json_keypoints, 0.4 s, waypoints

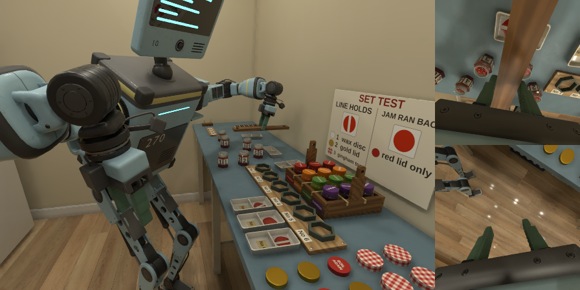R 406 -407 225, 2 19 -98, 99 -10 0, 55. L 320 527 158, -21 -16 -96, 63 -78 -1, 39. Base. Camera 706 -630 460, -47 82 -32, 87 49 -1
{"right": {"points": [403.6, -429.6, 342.4, 368.6, -402.8, 224.7, 443.5, -410.6, 224.7]}, "left": {"points": [345.5, 545.8, 273.7, 338.6, 503.7, 157.6, 301.4, 549.9, 158.3]}, "base": [0.0, 0.0, 0.000]}

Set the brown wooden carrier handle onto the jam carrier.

{"right": {"points": [403.4, -429.8, 342.4, 368.4, -402.9, 224.6, 443.3, -410.7, 224.6]}, "left": {"points": [440.2, 470.4, 297.8, 435.0, 437.9, 181.9, 416.9, 446.4, 182.1]}, "base": [-0.1, 0.1, 0.000]}
